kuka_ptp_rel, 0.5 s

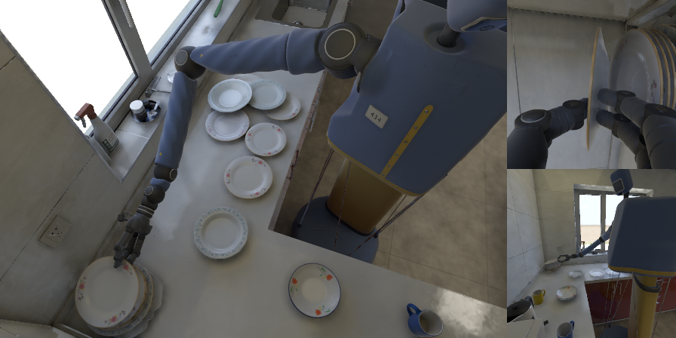R joints 51 65 -88 89 26 -1 -106, 939 -465 178, 92 35 -14, -13 -5 -99, 0, tips 0 -6 175, 15 16 177, -15 16 176. Torso joints 857. Base. Camera 818 79 1253, -37 -36 -86, -67 75 -2

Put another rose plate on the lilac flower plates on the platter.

PTP_REL {A1 4.42, A2 0.49, A3 -0.74, A4 1.12, A5 -14.87, A6 -4.63, A7 2.23}
SET_base({forward -0.2, left 0.1, turn_left -0.06})
